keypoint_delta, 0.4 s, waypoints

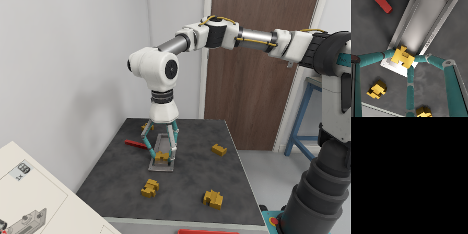R -34 381 456, 2 100 2, 100 -2 -8, 35, tips 0 -41 200, 12 9 201, -12 9 200. Base. Camera 408, -1 46 89, 100 2 0

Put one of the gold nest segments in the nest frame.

R500500500456502504543500496t500465498i515509500m487507500 B500500500
